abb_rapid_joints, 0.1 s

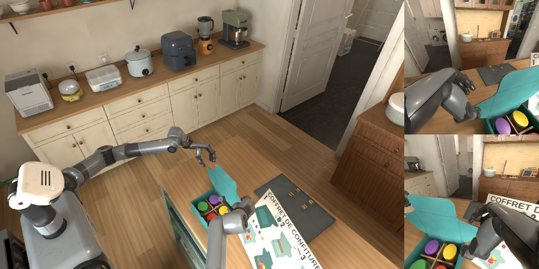R joints 49 75 -53 112 62 -40 77, 647 -174 231, 7 57 -82, 99 -14 -1, 37, tips 17 10 123, 27 82 125, 6 44 75, -13 40 67. L joints 50 48 -40 91 67 -53 51, 706 102 229, -4 -58 -82, -100 6 1, 41, tips 17 -18 123, 26 -76 125, 6 -76 124, -15 -76 121. Torso joints 730. Base. Camera 212 -571 1162, 43 61 -66, 79 -61 -5
T_ROB_R: MoveAbsJ [48.6,74.6,-53.0,112.0,62.4,-39.8,76.9], vmax, fine, tool0;
T_ROB_R: g_MoveTo 36.6;
T_ROB_R: Set_thumb [17.1,9.9,123.2];
T_ROB_R: Set_index [26.8,82.3,125.1];
T_ROB_R: Set_middle [5.6,43.8,74.6];
T_ROB_R: Set_ring [-13.1,40.4,66.6];
T_ROB_L: MoveAbsJ [50.4,47.8,-39.9,90.7,67.1,-53.0,50.7], vmax, fine, tool0;
T_ROB_L: g_MoveTo 41.4;
T_ROB_L: Set_thumb [16.8,-18.0,123.4];
T_ROB_L: Set_index [26.2,-75.7,124.9];
T_ROB_L: Set_middle [5.6,-76.2,124.3];
T_ROB_L: Set_ring [-15.2,-76.4,120.9];
Set_torso [730.5];
Set_base [0.0,0.0,0.0];

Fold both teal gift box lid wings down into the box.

T_ROB_R: MoveAbsJ [51.0,74.3,-53.8,106.6,74.3,-37.8,62.1], vmax, fine, tool0;
T_ROB_R: g_MoveTo 36.3;
T_ROB_R: Set_thumb [17.0,10.2,123.2];
T_ROB_R: Set_index [26.8,83.0,124.4];
T_ROB_R: Set_middle [5.6,43.9,74.4];
T_ROB_R: Set_ring [-13.3,40.4,66.7];
T_ROB_L: MoveAbsJ [50.4,47.9,-39.9,90.8,67.2,-53.0,50.6], vmax, fine, tool0;
T_ROB_L: g_MoveTo 42.0;
T_ROB_L: Set_thumb [16.9,-18.2,123.5];
T_ROB_L: Set_index [26.1,-76.1,124.9];
T_ROB_L: Set_middle [5.6,-76.2,123.7];
T_ROB_L: Set_ring [-15.6,-76.5,120.9];
